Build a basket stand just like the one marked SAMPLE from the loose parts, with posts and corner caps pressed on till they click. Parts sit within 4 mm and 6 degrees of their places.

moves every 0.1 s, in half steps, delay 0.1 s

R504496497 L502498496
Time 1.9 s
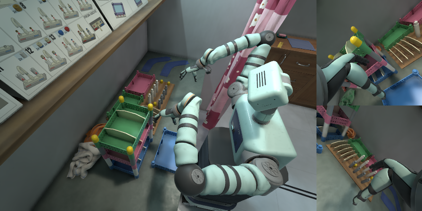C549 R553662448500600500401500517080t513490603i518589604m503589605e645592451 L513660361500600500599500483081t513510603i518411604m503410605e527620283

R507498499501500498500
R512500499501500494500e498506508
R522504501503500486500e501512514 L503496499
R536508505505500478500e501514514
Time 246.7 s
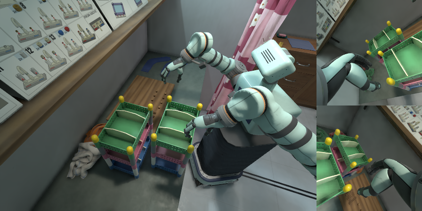C549 R518615388496600497401496488050t512508605i520570605m506571605e559610455 L537614318500600500600500503049t512491605i520429605m505430605e618598282

hold
hold
hold
hold
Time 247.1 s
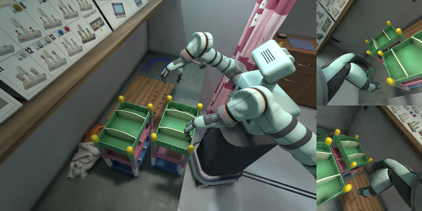C549 R518615388496600497401496488050t512508605i520570605m506571605e559610455 L537614318500600500600500503049t512491605i520429605m505430605e618598282

done
